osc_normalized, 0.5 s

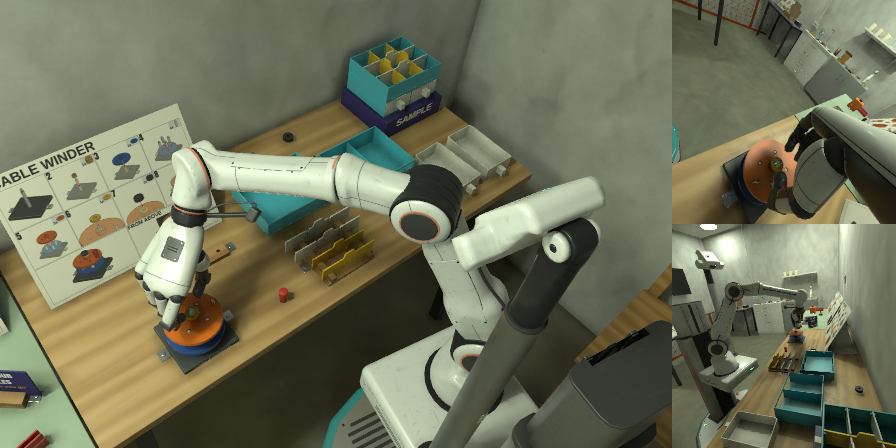R 387 478 885, 0 -1 -100, -65 76 -1, 23, tips 24 35 154, 24 98 157, 9 62 105, -14 57 94, -30 56 84. Base. Camera -264 582 1913, 54 -35 -77, -47 -88 7

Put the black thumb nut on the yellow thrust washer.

[0.226, -0.228, 0.113, 0.107, -0.085, -0.398, 0.66, 0.000, 0.000, 0.000, 0.000, 0.000, 0.000, 0.000, 0.000, 0.000, 0.000, 0.000, 0.000, 0.000, 0.000, 0.000, 0.000, 0.000, 0.000]
